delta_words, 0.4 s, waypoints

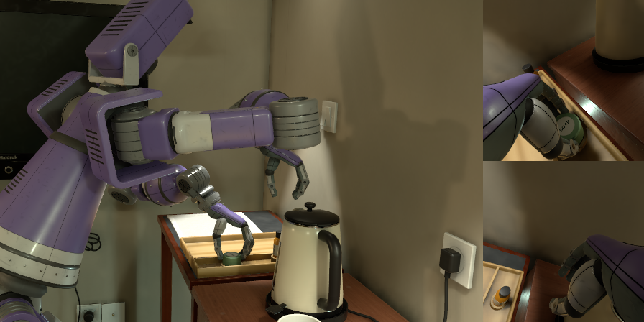R 119 309 1301, 0 100 0, 100 0 -3, 36, tips 15 21 124, 21 72 125, 4 73 125, -12 73 122. L -5 489 1334, 4 96 -28, -100 3 -3, 42, tips 15 -17 124, 21 -74 126, 5 -73 125, -12 -68 122. Base. Camera 531, 1 18 98, 100 -4 0

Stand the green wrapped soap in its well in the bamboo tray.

R right 0t500501500i500500500m500500500r500500500 L down 8 ccw 1 close 14t501487498i500508499m500505499r500500500 B499500500
